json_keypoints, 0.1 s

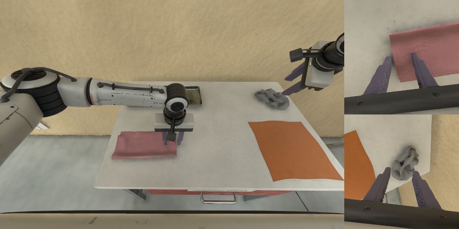R 553 -454 992, 44 -23 -87, 82 -28 49, 50. L 400 0 817, 0 4 -100, -3 100 4, 46. Base. Head 0 52. Camera 145 0 1328, 62 0 -79, 0 -100 0
{"right": {"points": [500.4, -426.7, 1095.7, 524.8, -444.4, 974.4, 582.2, -464.3, 1009.0]}, "left": {"points": [399.8, -4.5, 937.3, 398.5, 32.9, 818.7, 400.5, -32.6, 816.1]}, "base": [0.0, 0.0, 0.000], "head": [0.002, 0.907]}

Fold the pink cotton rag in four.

{"left": {"points": [399.9, -2.3, 933.8, 398.5, 34.9, 815.2, 400.6, -30.5, 812.7]}, "head": [0.002, 0.908]}
